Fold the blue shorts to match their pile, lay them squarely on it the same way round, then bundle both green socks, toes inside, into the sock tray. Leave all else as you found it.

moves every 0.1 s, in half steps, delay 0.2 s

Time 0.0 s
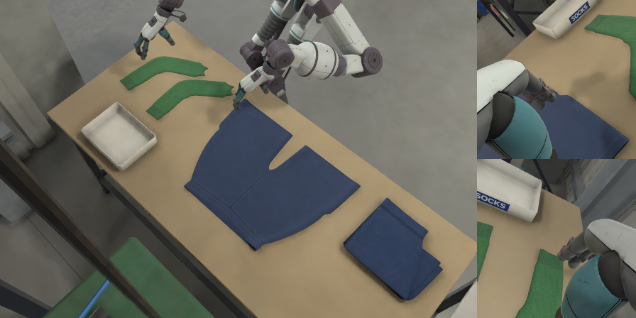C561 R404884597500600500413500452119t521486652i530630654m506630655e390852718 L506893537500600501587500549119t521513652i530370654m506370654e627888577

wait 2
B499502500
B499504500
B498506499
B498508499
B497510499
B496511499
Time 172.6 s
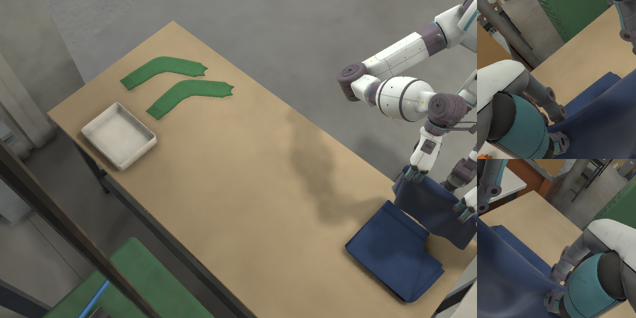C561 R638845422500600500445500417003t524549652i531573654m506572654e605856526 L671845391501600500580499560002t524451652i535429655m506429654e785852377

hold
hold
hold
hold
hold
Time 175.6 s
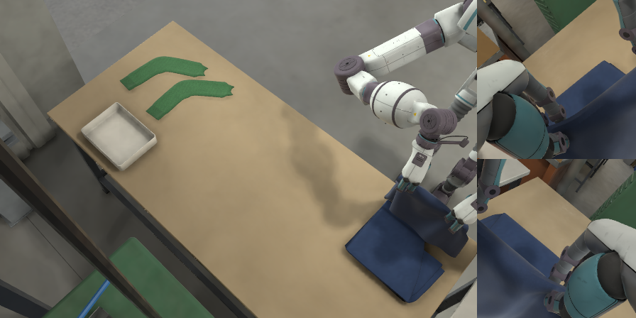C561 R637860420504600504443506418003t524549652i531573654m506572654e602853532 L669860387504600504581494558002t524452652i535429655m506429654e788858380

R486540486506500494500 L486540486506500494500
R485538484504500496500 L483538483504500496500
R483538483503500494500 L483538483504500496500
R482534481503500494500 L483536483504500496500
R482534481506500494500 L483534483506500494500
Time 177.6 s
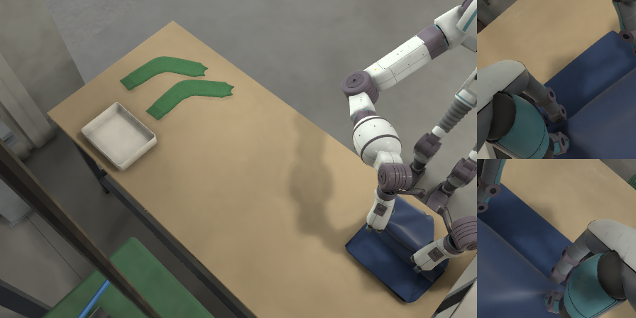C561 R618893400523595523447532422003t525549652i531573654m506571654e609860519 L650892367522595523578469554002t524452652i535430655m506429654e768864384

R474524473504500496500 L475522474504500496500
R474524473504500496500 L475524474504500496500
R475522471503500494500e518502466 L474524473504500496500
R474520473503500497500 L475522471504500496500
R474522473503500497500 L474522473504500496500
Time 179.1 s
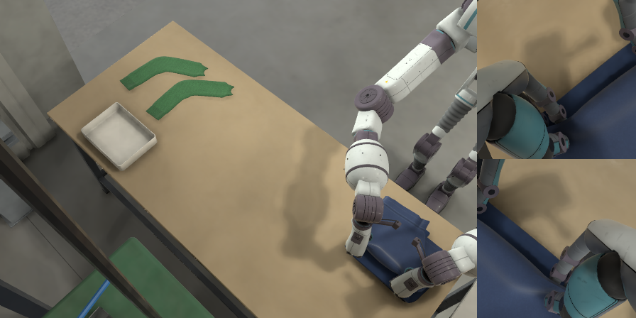C561 R603906384532589532450545426003t524549652i531572654m506571654e619855498 L635906352532589532574456550002t524452652i535430655m506429654e743858388

hold
L500500500
hold
R499502499 L499500499
R494502497501500499500 L496502496501500499500
R492504494503500497500 L492502494
R490504490 L489504491503502497500
R489506488503500497500 L489504491503502497500
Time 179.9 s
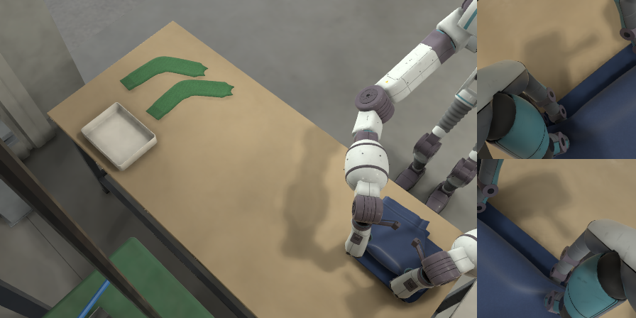C561 R602906383532589532451545426003t524549652i531572654m506571654e619855498 L635906351532589533574455550002t524452652i535430655m506429654e743858388

R489504488 L489504491
R490502493 L492504491501500499500
R494502494501500499500 L493504493501500499500
R496500496t500521491i498484494m500495497 Lt500478491i494515493m501506497
Rt498499499i499501499m500507500 Lt498500498i495499498m500493499
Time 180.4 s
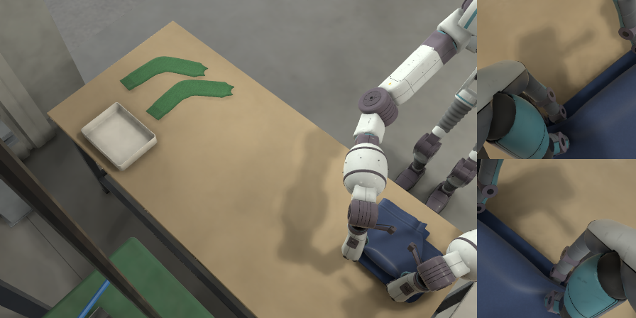C561 R600907381534588534451547427003t524549652i531572654m506571654e621853493 L632907349534588534573453549002t524452652i535430655m506430654e737855389

Rt497482501i499514500m500515500 Lt498517501i497485500m500484500
Rt497478502i500516501m500516501 Lt499521501i498483500m500483500
Rt498479502i500515501m500512501 Lt499521502i498483501m500487501
Rt500491500i500508500m500510501 Lt499509501i499493500m500496501
R500506500t500499500i500505500m500507501 Lt500502500
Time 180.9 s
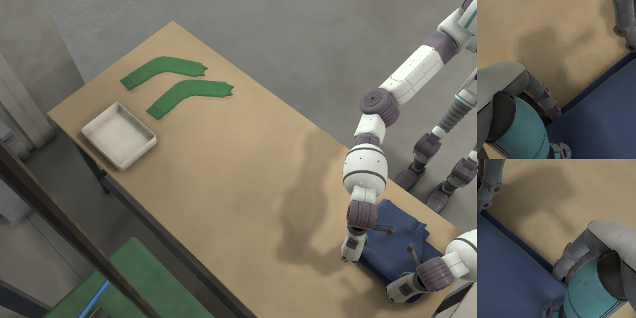C561 R599906381534587534452548427032t521531653i530585654m506584653e621852492 L632907349534588534573453549034t522468653i530415654m506413654e736855389

Lt500498500m500501500
hold
Rm500505502
R497506497 L496502499
R494504494 L493502496
R492504491 L490500493
R493504490 L489500491
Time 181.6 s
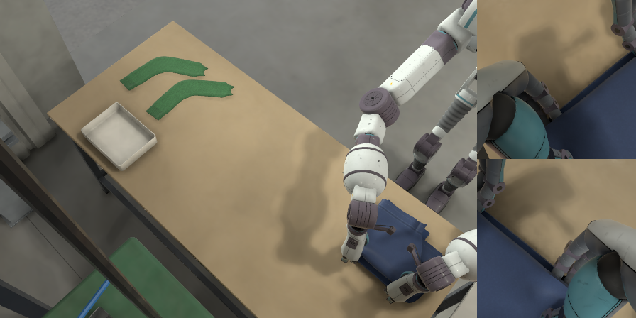C561 R599906381534587534452548427041t521527653i530589654m506588654e621852492 L632907349534588534573453549041t521472653i529411654m506412654e736854389

R493504490m500504502 L490500493i501500501
R495504491 L492500494i500501500
R493502493i500501501 L492498494
R495500491i500499501m499500501 L492498494
Ri500498500m500498499
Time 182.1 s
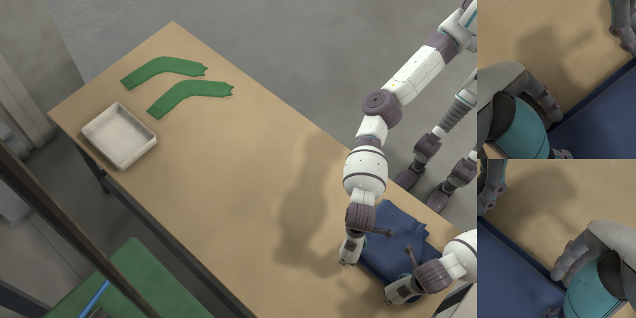C561 R598907379535587534452548427043t521527653i530590655m506592656e623850489 L630907347534588534573452549041t521472653i530411655m506412654e733852390

Rm500496499
hold
Ri500499500m500498499
L499500499
hold
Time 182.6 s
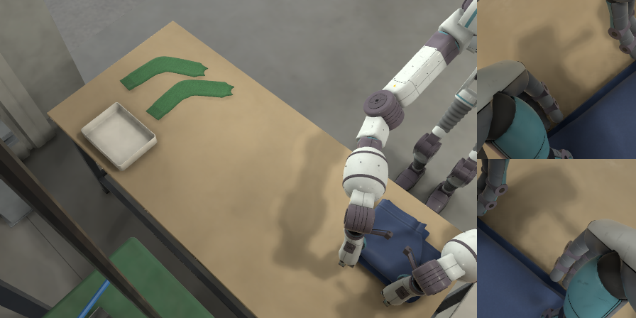C561 R597907377535587535452548427041t521527653i530589655m506589655e624848487 L629906346534588534573453549040t521472653i530412654m506412654e731851391

R497494500499498501500 L499496499
R493484496497498503500 L497484494499502501500
R487470493494496503500 L495470489497504506500
R485456493490494504500 L492456486497506508500
R485448495489490505500 L497450486494510511500
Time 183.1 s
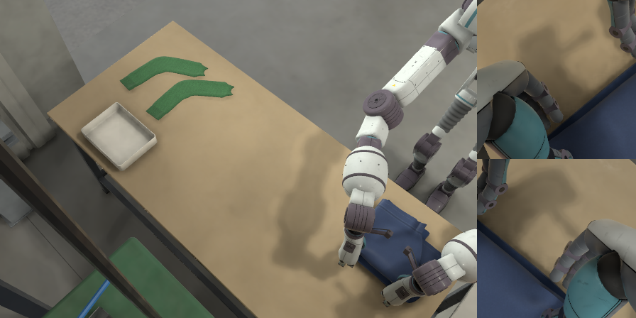C561 R596905377533588534452547426040t521527653i530588655m506588654e623848487 L628904345534588533574453548040t521472653i530412654m506412654e731851391

R487446504486488508500 L503446492491514514500e533492479
R495448515484486510500 L514450497491516517500e553502474
R504452530484486510500e458516568 L527454505493518515500e564514474
R512458541484484510500e456522576 L538458513493520515500e575524477
R517462550484484510500e460526583 L545458521491520517500
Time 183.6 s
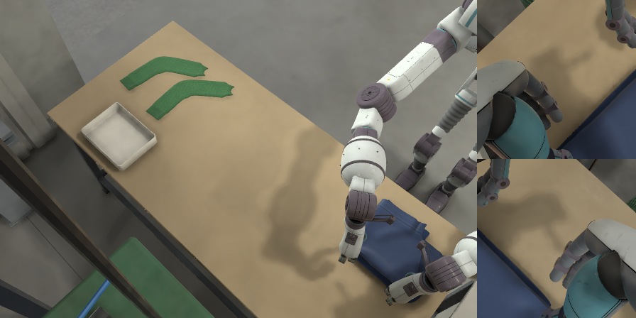C561 R593892378524594526457534416040t521527653i530588655m506589654e618847494 L629892343526593524584466542040t521472653i530412654m506412654e737848387

R523464556483484508500e466526586 L552460525493520518500
R527470560484484507500 L556468532494520517500
R528476561486484508500 L557476537493520515500
R528484561486484508500 L554482539493520515500
R529490559486486508500 L552488539493522515500
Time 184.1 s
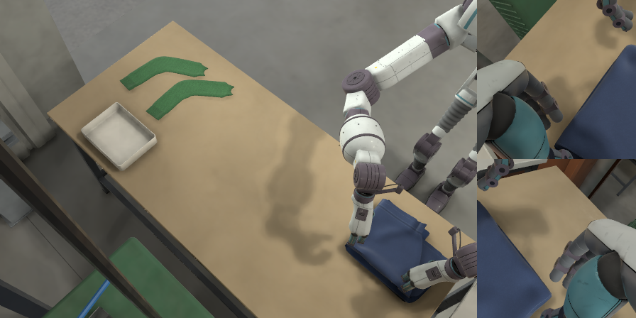C561 R597883390512598514467517407040t521527653i530588655m506589654e608853515 L641882349515598512594482528040t521472653i530412654m506412654e759855382

R526496556486486508500 L547494541490522515500
R527500551487486510500 L543502545488520514500
R526502550487486512500 L541506549488520514500
R527504549488486514500 L543508550490520513500
R529508550487486512500e493512573 L544512555487520512500
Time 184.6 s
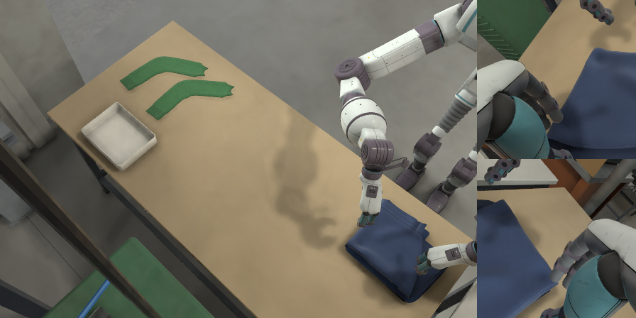C561 R604880404501600501479502402040t521527653i530588655m506589654e604860536 L652881359503600500599497512040t521472653i530412654m506412654e780862382

R529508547488488511500 L543514553488520511500
R526510542490490510500 L536518549490516510500
R521510533491490508500 L529516539491514508500
R515510524494492506500 L521516530494510506500
R510506516496496504500 L512510519497506503500
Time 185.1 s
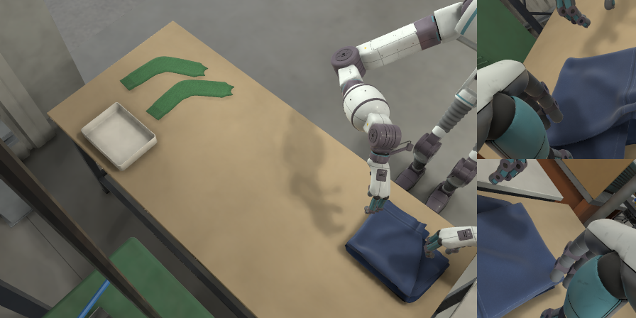C561 R611882415490599490490489401040t521527653i530588655m506589654e603864553 L662884372491599490600509495040t521472653i530412654m506412654e798867385

hold
hold
L500500500
hold
L501500501500502500500
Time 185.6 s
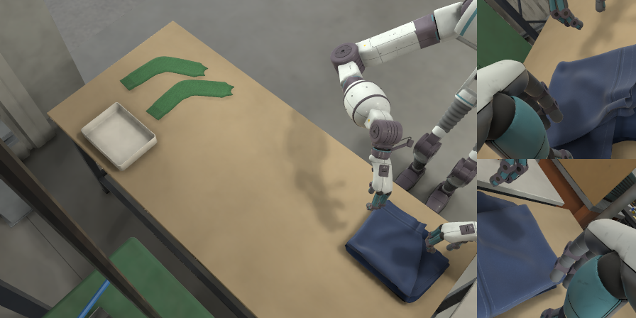C561 R612883418487598487493486401040t521527653i530588655m506589654e603865559 L664885375489599488599510491040t521472653i530412654m506412654e804868386

L501500501501504501500
L506500503503504503500
L508502506504506504500
L508502509506510506500
L508502511508512506500
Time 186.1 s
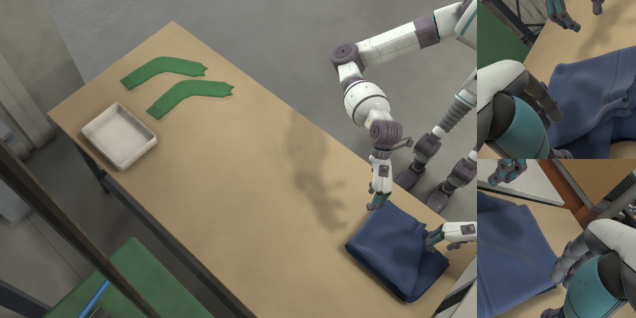C561 R612883418488598487493486401040t521527653i530588655m506589654e603865559 L665885376487599489599512489040t521472653i530412654m506412654e804868387

L508502514510514507500
L508502517511516509500
L508502520511516509500
L507504519511518509500
L505508520511518509500
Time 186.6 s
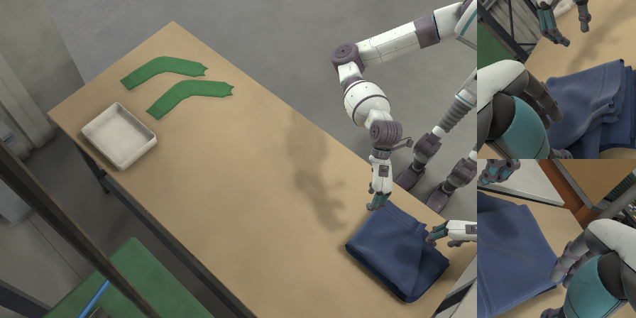C561 R612883418488598487493486401040t521527653i530588655m506589654e603865559 L667885380480598499596520478040t521472653i530412654m506412654e809869388

L501506518513518510500
L498506521513518510500
L495508521513518510500
L494510520511518509500
L493510518511518509500
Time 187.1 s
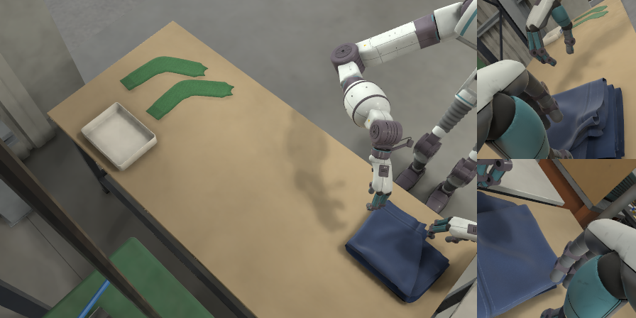C561 R612883418487598487493486401040t521527653i530588655m506589654e603865559 L667887385472595512589530466040t521472653i530412654m506412654e810872390

L490512518511518509500
L490512518511518509500
L487512515511518509500
L484514515511516509500
L483520517507512507500e477516508
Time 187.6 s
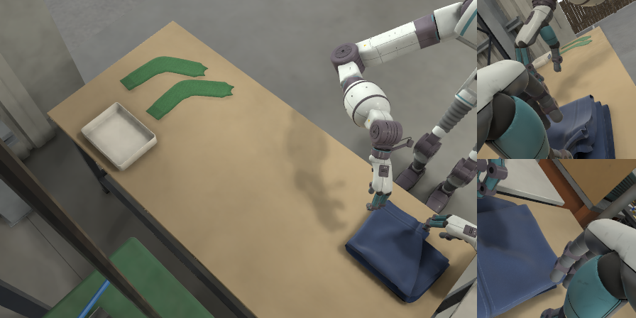C561 R612883418487598487493486401040t521527653i530588655m506589654e603865559 L665889391467591526580541456040t521472653i530412654m506412654e806878393

L483530517503506503500
L484536515
L486540517
L487534512500500500500
L491526508
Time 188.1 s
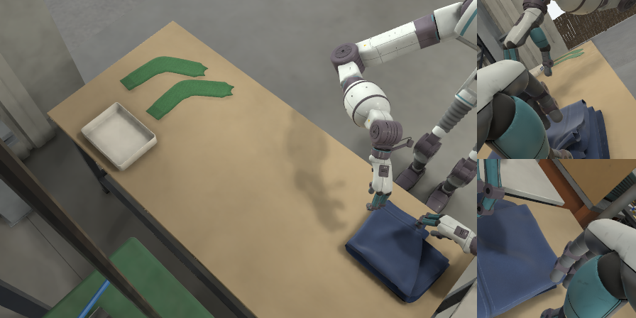C561 R612883418487598487493486401040t521527653i530588655m506589654e603865559 L660896395466588532575546452040t521472653i530412654m506412654e800882396

L494516506
L497508503
hold
hold
Lt500499500i500501500m500501500
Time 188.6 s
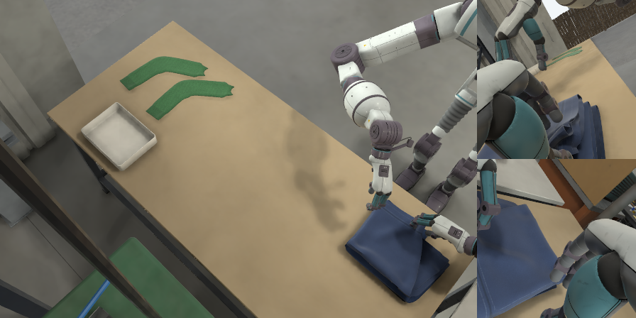C561 R612883418487598487493486401040t521527653i530588655m506589654e603865559 L659901397466588532575546452040t521472653i530412654m506412654e799885398

Lt500496500i500504500m500504500
Lt501494499m500502500
Lt500499500i501500500
Lt500498500i500502500m500502500
Lt500497500i500504500m500505500
Lt500494499i500504499m500502499
Lt500501500i500500501m500501500
Lt500501500i500499500
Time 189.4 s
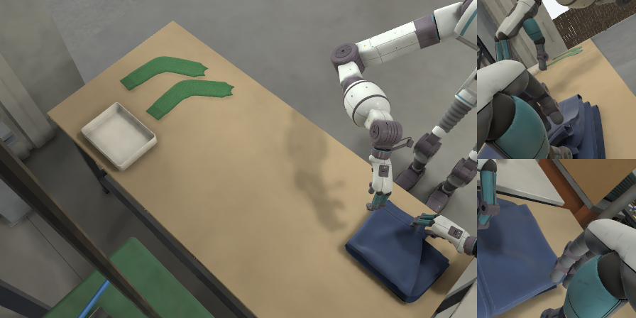C561 R612883418487598487493486401040t521527653i530588655m506589654e603865559 L659901397466588532575546452031t522468653i530416654m506416654e799885398

Lt501491498i500506499m500504499
Lt500501501i500502500m500501500
Lt500501500
Lt500494499i500504499m500503500
Lt499499500i500502500m500502500
Lt500499500i500502500m500501500
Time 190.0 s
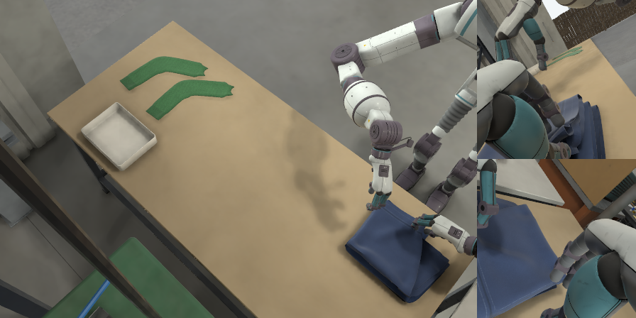C561 R612883418487598487493486401040t521527653i530588655m506589654e603865559 L659901397466588532575546452025t522465653i530420655m506419654e799885398

Lt501490498i500508498m500503499
Lt500500501i500500501m500501501
Lt500497500i500502500m500502500
Lt500493498i500505499m500504499
Lt502480493i499514495m500508497
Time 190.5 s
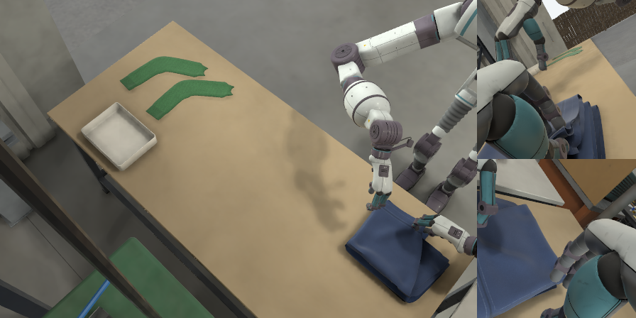C561 R612883418487598487493486401040t521527653i530588655m506589654e603865559 L659901397466588532575546452012t522457652i530426653m506422654e799885398

Lt502477491i499516494m500509497
Lt503477490i500517493m500509497
Lt503476490i500518493
Lm501506498
Lt503475489i499520492m501506498
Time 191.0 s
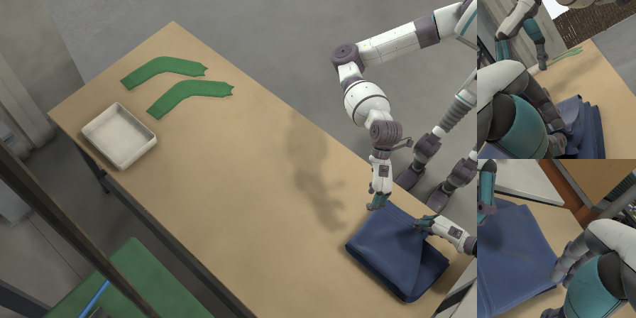C561 R612883418487598487493486401040t521527653i530588655m506589654e603865559 L659901397466588532575546452000t522450650i530430653m506430652e799885398

Lt503475489i499522492m501507498
Lt503474488i498522491
Li497522491m500507497
Lt503472488i498523491m500507497
hold
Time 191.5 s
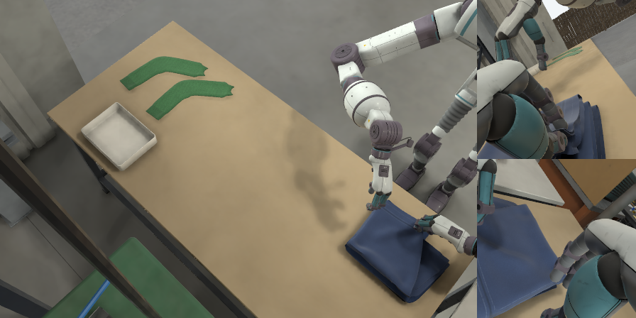C561 R612883418487598487493486401040t521527653i530588655m506589654e603865559 L659901397466588532575546452000t523449651i531430654m507433652e799885398

Li501524490m501508496
Lt506470487m501509496
hold
Li504524490
L499502501i504525489m500510495
L499504501
L497508503
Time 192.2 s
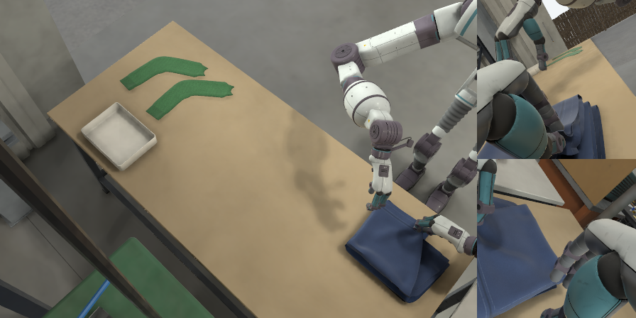C561 R612883418487598487493486401040t521527653i530588655m506589654e603865559 L659901397466588532575546452000t519450651i525430654m506432653e799885398

L497510503t504470486
L497512503i498525489m501507497
L496510501
L494510503t504470486
L494510506i501526489
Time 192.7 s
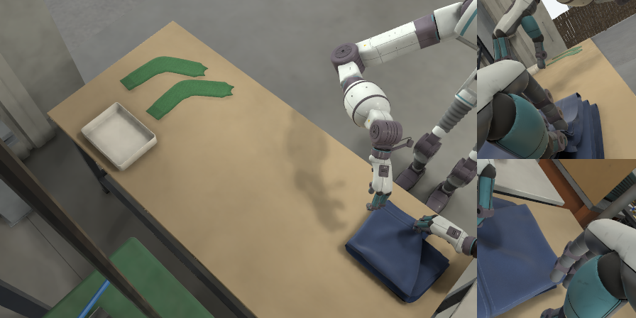C561 R612883418487598487493486401040t521527653i530588655m506589654e603865559 L658903397466588532575546453000t522449652i530430655m505436652e798886398

L494510506t505469486
L494510506
L493508504
L493508507i498526488m501508496
L493508507
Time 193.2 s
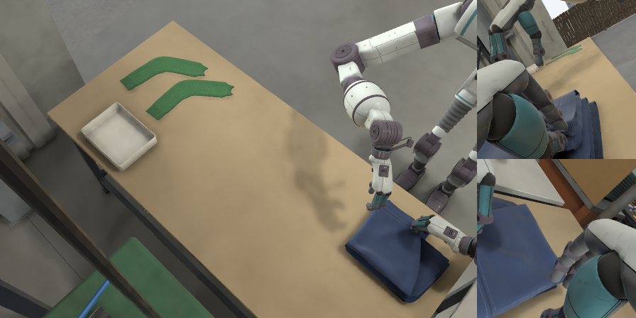C561 R612883418487598487493486401040t521527653i530588655m506589654e603865559 L657905398466588532575546453000t522449652i531431655m506436652e797887399

L493510507
L494512503
L500500500
L500496500
hold
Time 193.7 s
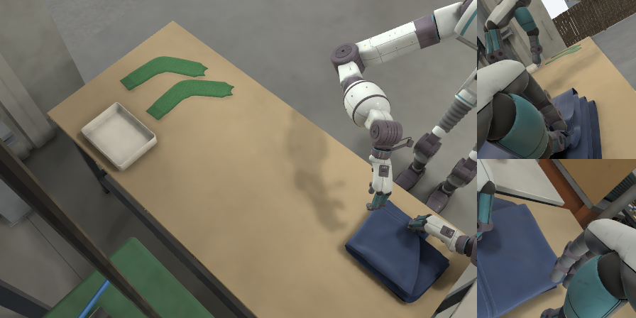C561 R612883418487598487493486401040t521527653i530588655m506589654e603865559 L655907400466588532575546452000t522449652i529430655m506436652e796888400

hold
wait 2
Rt500501500m500499500
R503500500
R507502499500500497500
R510504499499500496500t500502500i500498500m500499500
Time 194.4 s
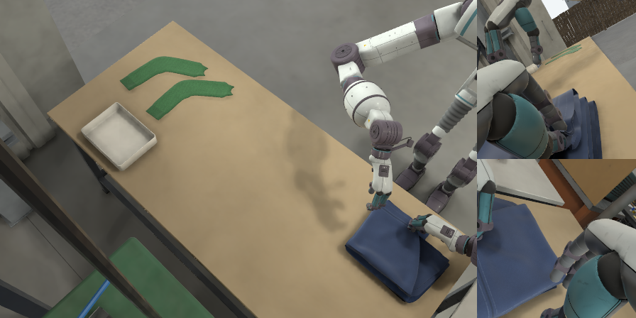C561 R612883418487598487493486401040t521528654i530588655m506588654e603865559 L655906400466588532575546453000t522449652i529430655m506436653e796888400

R510504499499500496500t500503499i500497499
R511504500499498496500t500507499i500495499m500498500 L499500501
R511504500500498494500t500501500i500499500m500500501
R511506500m500499500
R510506499499500496500t500499501m500499500
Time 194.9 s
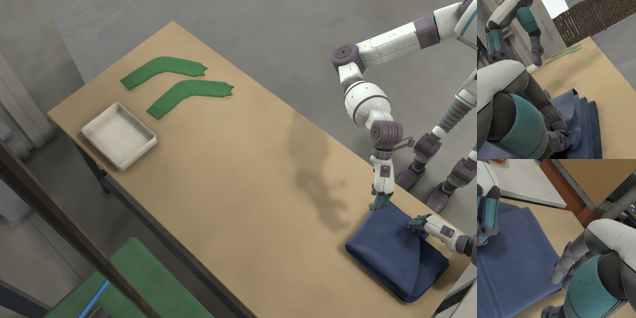C561 R615884418491599486493486401032t521532653i530584654m506586654e604866559 L655906400466588532575546453000t522449652i529430655m506436653e796888400

R510506499499500496500t500501500i500499500
R508506500500500494500t501506499i500496499m500497499
R508506500t500501500i500498500m500498500
R508506500499498496500
R510506499499498496500
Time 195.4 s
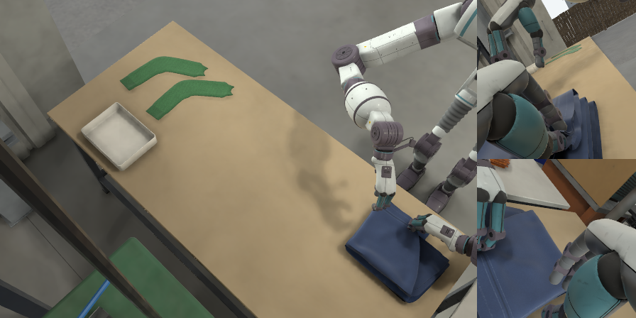C561 R617885418494599486492486401031t521533653i530584654m506585654e604867559 L655906400466588532575546453000t522449652i529430655m506436653e796888400

R508506500500500494500
R510506499
R510506499499500496500t500503500i500498500m500497500
R510508499499498496500t500503499m500499499
R508508500499498496500t500501500i500499500m500499500
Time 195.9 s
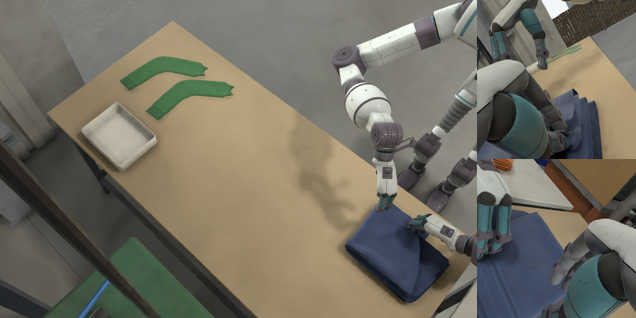C561 R620887417498599486492486401030t521533653i530583655m506584655e605869559 L655906400466588532575546453000t522449652i529430655m506436653e796888400

R508508500499500496500t500501500i500499500
R508508500500500494500t500508499i500495499m500497500
R508508500500500494500t500501500i500499500m500498500
R508506500
R508508500499498496500
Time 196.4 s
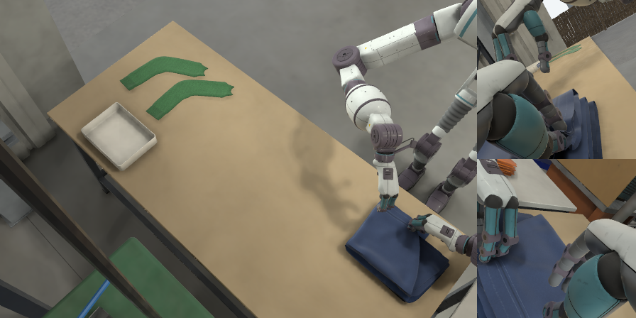C561 R623889417503599485493485401020t522539653i530579654m506581654e606870560 L655906400466588532575546453000t522449652i529430655m506436653e796888400

R508508500499498496500
R506508500500500494500
R507506499500500494500t500502500i500497500m500497500
R507508499i500499500m500499500
R508510500499498496500t501510498i500494498m500497499
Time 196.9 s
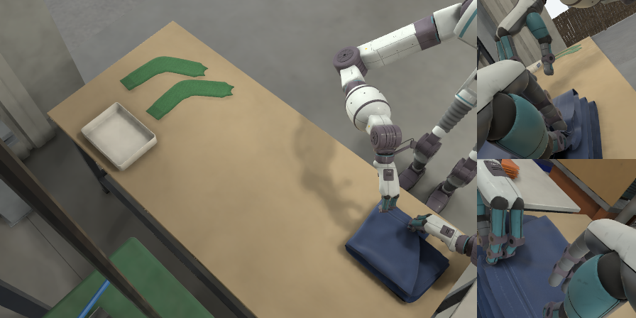C561 R625891417507599485492485401023t521536653i530580655m506580654e607872560 L655906400466588532575546453000t522449652i529430655m506436653e796888400

R508510500499498496500t500501500i500498500m500498500
R507510502499500496500t500504499i500497500m500498500
R506510500499500496500t499496501i500503501m500501501
R507508499500500494500i500501500m500500501
R507508499500500494500t500498501
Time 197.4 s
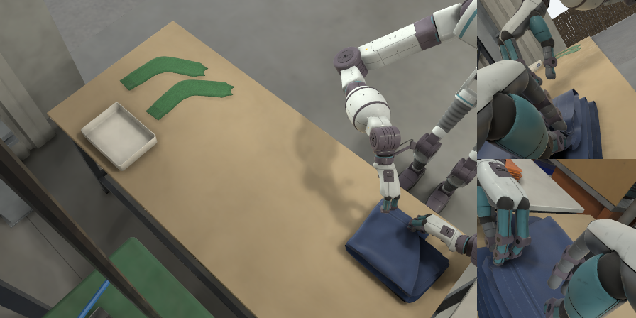C561 R627893417510598484493485401014t522542652i530575654m506577654e608873561 L655906400466588532575546453000t522449652i529430655m506436653e796888400

R507508499499500496500
R506510500499498496500m500498499
R507510502t500501500i500501500
R507512502500500497500t500505499i500498500m500497499
R507512499500500497500t500502500i500499500m500499500
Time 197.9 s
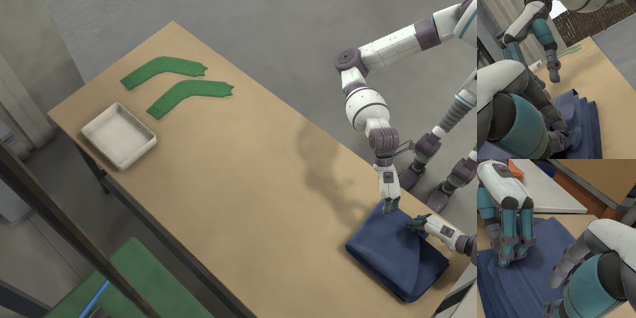C561 R629895417515598484493484401016t522539653i530577654m506576655e609875561 L655906400466588532575546453000t522449652i529430655m506436653e796888400

R506510497t500502499
R506510500500500497500t500498500i500499500m500501500
R506510500t500499500
R506510500
R507510499499500499500t500501500i500498500m500499500
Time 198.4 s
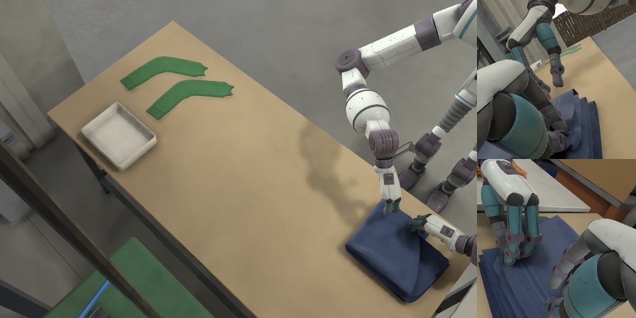C561 R631898417517597484493485401013t522542653i530575654m506575654e610876562 L655906400466588532575546453000t522449652i529430655m506436653e796888400

R506512500t500503500
R506512500t500500501i500500501
R506512500t500502500i500499500
R506510500t500499500i501500500
R504510499t499500500i500499500m500499501
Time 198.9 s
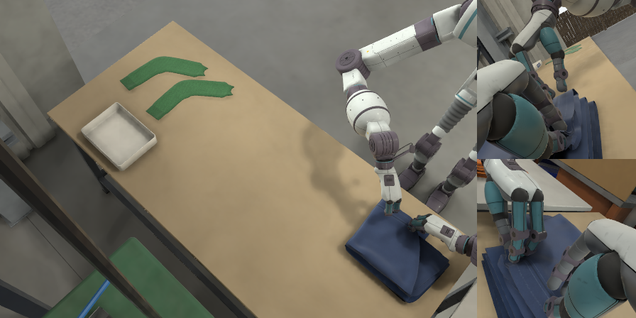C561 R632901417518597483492484402011t522542653i530574655m506574654e611878562 L655906400466588532575546453000t522449652i529430655m506436653e796888400

R503510500t500499500m500499500
R503512500
R503512500
R503508500
hold
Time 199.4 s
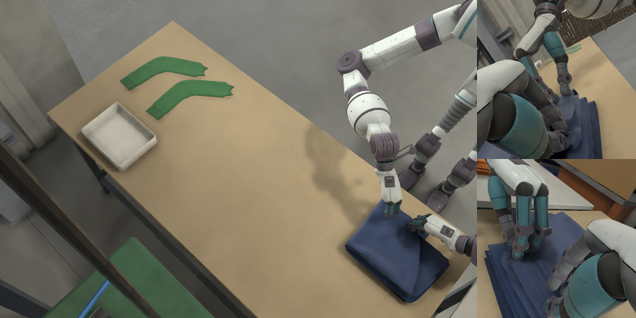C561 R633903417518597483492484402010t521542653i530573655m506573654e612879563 L655906400466588532575546453000t522449652i529430655m506436653e796888400

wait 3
R500502500
hold
R500504500
R500504500
R500504500
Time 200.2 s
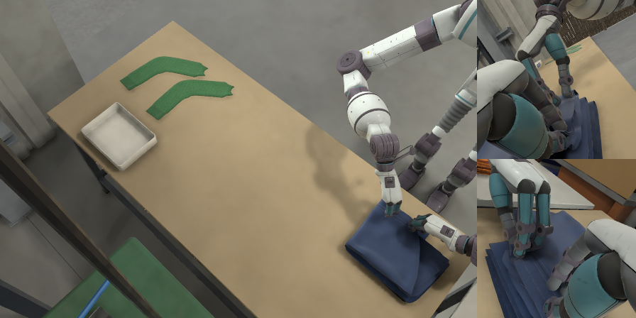C561 R634904417518597483492484402010t521542653i530573655m506573654e612880563 L655906400466588532575546453000t522449652i529430655m506436653e796888400

R500504500
R500504500
R500504500
R500504500
R500504500
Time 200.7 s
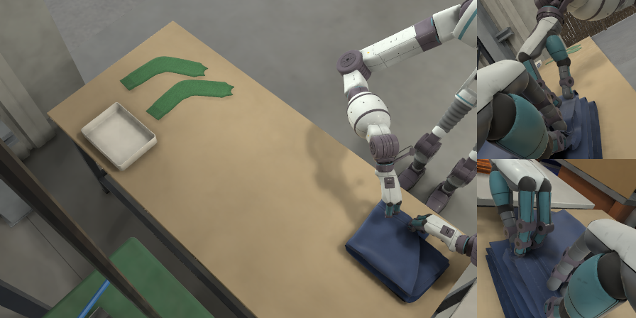C561 R634905417518597483492484402010t521542653i530573655m506573654e613880563 L655906400466588532575546453000t522449652i529430655m506436653e796888400

R500504500
hold
hold
R500502500
hold
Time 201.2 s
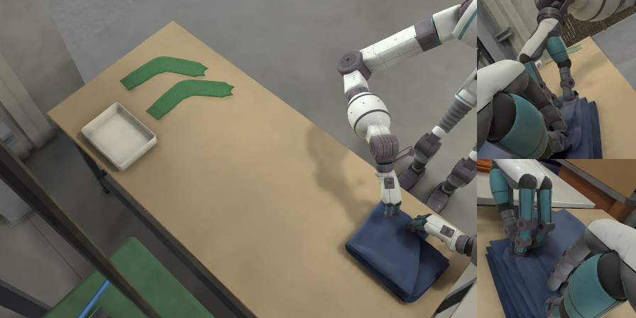C561 R634906417518597483492484402010t522542653i530573655m506573654e613880563 L655906400466588532575546453000t522449652i529430655m506436653e796888400

Rm500500501
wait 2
R500502500t500501500 L499502499
R500504500
L500502500
Rm499501500 L500504500
hold
Rt500499500
hold
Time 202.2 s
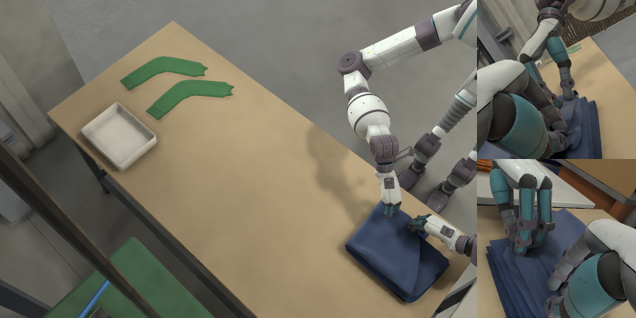C561 R634906417517597483492484402009t522543653i530573655m506573655e613881563 L655907400466588532575546452000t522449652i529430655m506436653e796888400

R500504500i500500499
L500504500
Rm501500500 L501504499
L503502497
L506502494
Rt499499501i501500501 L509502495
L510502493
L510502493
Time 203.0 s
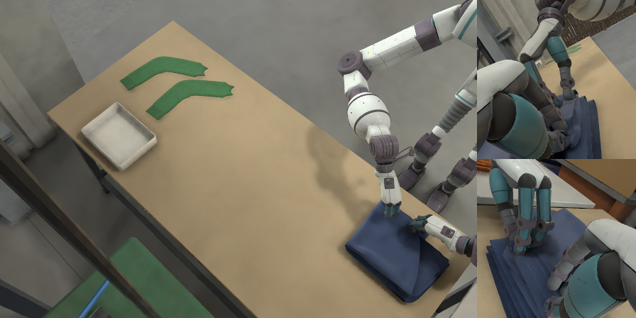C561 R634907417517597483492484402010t522543653i530573654m506573654e613881563 L655907399466588532575546452000t522449652i529430655m506436653e796888400

L510502493
L510502493
Ri499500500 L510502493
Rt500499500 L510502493
L510502490
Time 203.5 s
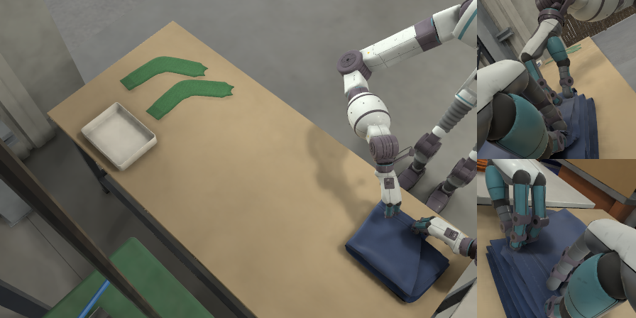C561 R634907417517597483492484402010t521543654i531573655m506573654e613881563 L658907398466588532575547453000t522449652i529430655m506436653e798888400

Rm499500500 L510502490
L510502490
Rt500499500 L511500492
L509500492
Rt500500499 L507502493
